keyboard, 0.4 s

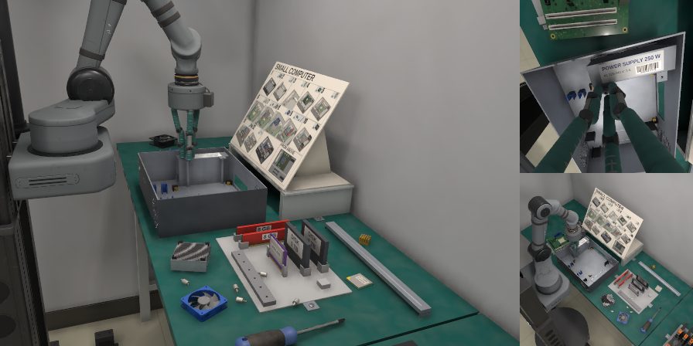R -184 388 1155, 0 100 1, 62 -1 78, 15. Base. Camera 491, 2 35 94, 100 -5 0

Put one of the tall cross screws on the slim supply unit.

> w1 e11 x8
